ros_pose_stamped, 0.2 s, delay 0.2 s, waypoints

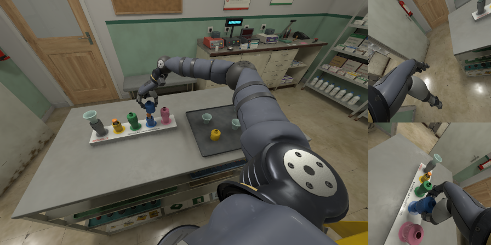R 641 -267 167, -1 0 -100, 57 82 -1, 41, tips 15 17 124, 24 72 125, 6 74 125, -10 43 56, -22 42 51. L 350 505 295, 0 0 -100, -100 0 0, 96, tips 15 12 123, 21 -106 124, 4 -106 125, -13 -107 122, -28 -104 102. Base. Head -41 45. Camera 113 -53 578, 54 -46 -70, -65 -76 0
right_pose: {position: {x: 0.6405, y: -0.2672, z: 0.1675}, orientation: {x: -0.297, y: -0.955, z: 0.002, w: 0.004}}
right_gripper: {position: 0.0413}
right_thumb: {thumb_x: 0.0153, thumb_y: 0.0166, thumb_z: 0.1244}
right_index: {index_x: 0.0238, index_y: 0.0722, index_z: 0.1252}
right_middle: {middle_x: 0.0061, middle_y: 0.0736, middle_z: 0.1252}
right_ring: {ring_x: -0.0105, ring_y: 0.0434, ring_z: 0.0556}
right_little: {little_x: -0.0220, little_y: 0.0419, little_z: 0.0510}
left_pose: {position: {x: 0.3495, y: 0.5054, z: 0.2950}, orientation: {x: -0.707, y: 0.707, z: 0.000, w: 0.000}}
left_gripper: {position: 0.0960}
left_thumb: {thumb_x: 0.0150, thumb_y: 0.0120, thumb_z: 0.1231}
left_index: {index_x: 0.0211, index_y: -0.1057, index_z: 0.1242}
left_middle: {middle_x: 0.0040, middle_y: -0.1062, middle_z: 0.1253}
left_ring: {ring_x: -0.0126, ring_y: -0.1069, ring_z: 0.1215}
left_little: {little_x: -0.0282, little_y: -0.1044, little_z: 0.1022}
base: {forward: 0.0000, left: 0.0000, turn_left: 0.000}
head: {pan: -0.708, tilt: 0.781}

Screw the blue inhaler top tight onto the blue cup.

right_pose: {position: {x: 0.6531, y: -0.2577, z: 0.1493}, orientation: {x: -0.294, y: -0.956, z: 0.001, w: 0.000}}
right_gripper: {position: 0.0263}
right_thumb: {thumb_x: 0.0152, thumb_y: 0.0276, thumb_z: 0.1235}
right_index: {index_x: 0.0237, index_y: 0.0672, index_z: 0.1252}
right_middle: {middle_x: 0.0061, middle_y: 0.0686, middle_z: 0.1242}
right_ring: {ring_x: -0.0107, ring_y: 0.0437, ring_z: 0.0553}
right_little: {little_x: -0.0216, little_y: 0.0419, little_z: 0.0510}
left_pose: {position: {x: 0.3498, y: 0.5047, z: 0.2950}, orientation: {x: -0.707, y: 0.707, z: 0.000, w: 0.000}}
base: {forward: 0.0001, left: 0.0000, turn_left: -0.001}
head: {pan: -0.704, tilt: 0.781}
